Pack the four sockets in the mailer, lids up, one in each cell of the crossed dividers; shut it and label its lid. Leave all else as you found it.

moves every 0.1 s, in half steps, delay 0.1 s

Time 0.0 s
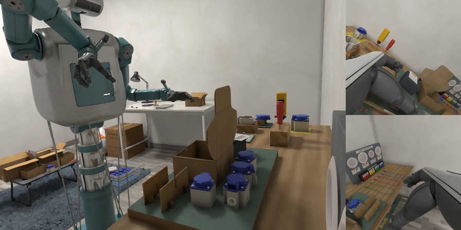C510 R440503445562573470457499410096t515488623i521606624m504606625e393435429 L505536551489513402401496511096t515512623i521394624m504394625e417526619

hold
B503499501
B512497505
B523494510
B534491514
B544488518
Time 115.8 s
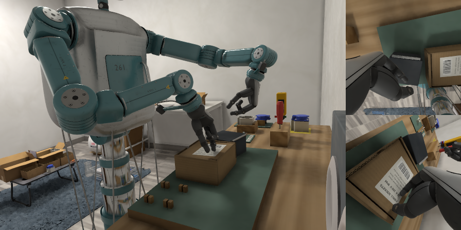C510 R525559424519590461558522579012t515527625i515566625m506543575e444518385 L552539467412547498454413485005t515468625i516439626m507456574e541487524

R504500506
R507490515
R519490535i500502501
R529500548i500501500
R520512533
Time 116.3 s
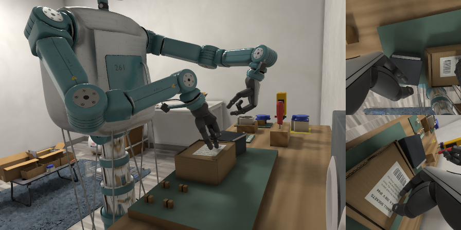C510 R528559429519590461558522579012t515527625i515566625m506543575e448518389 L552539467412547498454413485005t515468625i516439626m507456574e541487524

R505516512
R496502504
R488490503502500504500
R477490510i500502501
R469500516502500504500
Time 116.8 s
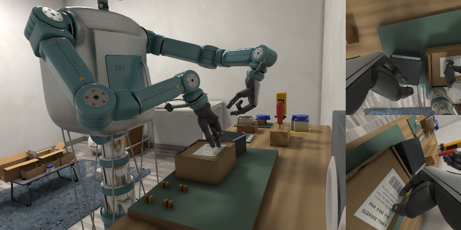C510 R530560434518590461558522579012t515527625i515566625m506543575e451519393 L552539467412547498454413485005t515468625i516439626m507456574e541487524

R477514514502500504500
R492516505i500499500
R496502502
R488492503502500504500i500501500
R477492510504500504500
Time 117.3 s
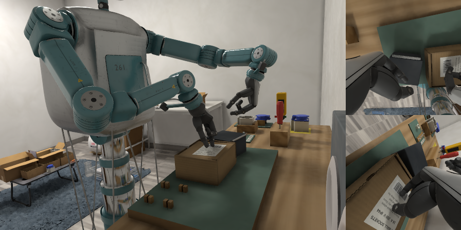C510 R525560437516591462557523579012t515527625i515565625m506543575e449520393 L552539467412547498454413485005t515468625i516439626m507456574e541487524

R471500516504500504500
R477512512502500504500
R492518505
hold
hold
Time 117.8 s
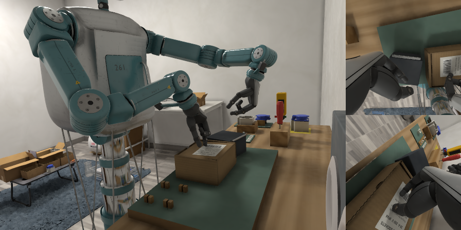C510 R520561440514592464557522579011t515527625i515564625m506543575e447522393 L552539467412547498454413485005t515468625i516439626m507456574e541487524

R498510498i500503501
Ri500504501
R498506498t500497500i500507501 Lt500501500i500498500
R498482496t500492500i500514501 Lt500507500i500493500
R495454490500502500500t500486500i500522501 Lt500512500i500487500
R485436463507506492500t500486500 Lt500514500i499486500
R469440434513512487500i500507500
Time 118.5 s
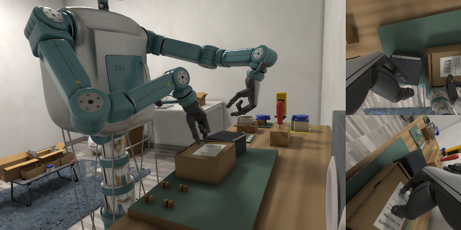C510 R520556439514592464557522579024t515521625i515576626m506543575e447521392 L552539467412547498454412485014t515473625i516433626m507456574e541487524

R456450411517516483500
R453456402517516481500i500498500
R451458400518518479500
R453460402518518479500e380470445
R460468417515514483500i500499500
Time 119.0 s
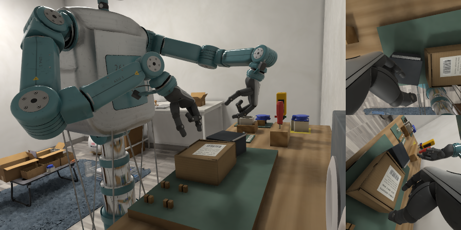C510 R509542416525594476569500572037t515511625i515583626m506543575e424516374 L552539467412547498454412485028t515483625i515423626m507456574e541487524

R470476438511510489500
R486488467506506494500
R497496490
hold
hold
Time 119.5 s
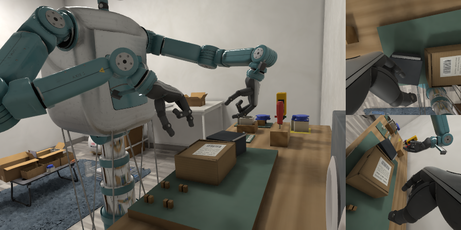C510 R503537403532593482574487566037t515511625i515582626m506543575e407510367 L552539467412547498454412485028t515483625i515423626m507456574e541487524

hold
hold
R500502500
hold
hold
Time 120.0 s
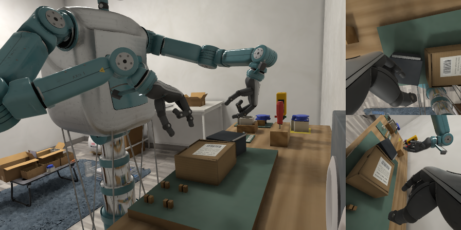C510 R503537403532593482574487566037t515511625i515582626m506543575e407510367 L552539467412547498454413485028t515483625i515423626m507456574e541487524

hold
hold
hold
hold
hold
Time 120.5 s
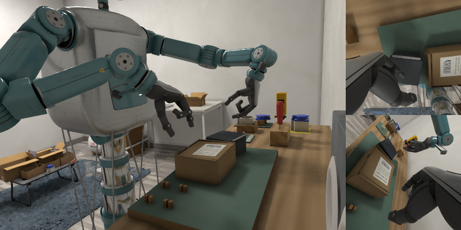C510 R503537403532593482574487566037t515511625i515582626m506543575e407510367 L552539467412547498454413485028t515483625i515423626m507456574e541487524

done
